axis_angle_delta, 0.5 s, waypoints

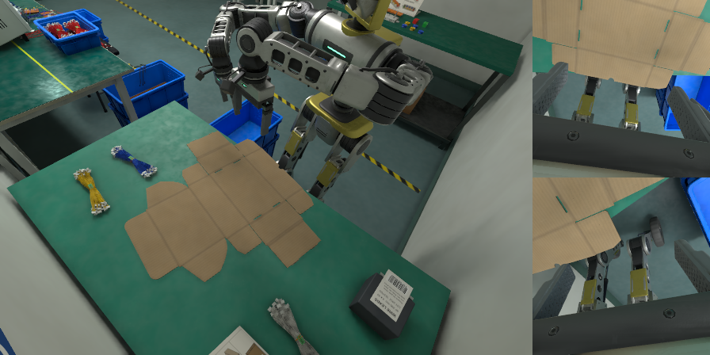R 357 -229 168, -7 21 -98, -19 -96 -19, 110. L 464 31 335, 0 0 -100, 0 -100 0, 110. Base. Camera 806 457 787, -44 -43 -79, -78 62 9

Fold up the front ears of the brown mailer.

right position: 1.4 5.1 -1.6; rotation: -0.73 -0.30 0.62 16.2
left position: -0.2 -0.3 -0.2; rotation: -0.75 0.33 0.58 1.3
base: 0.0 0.0 0.0
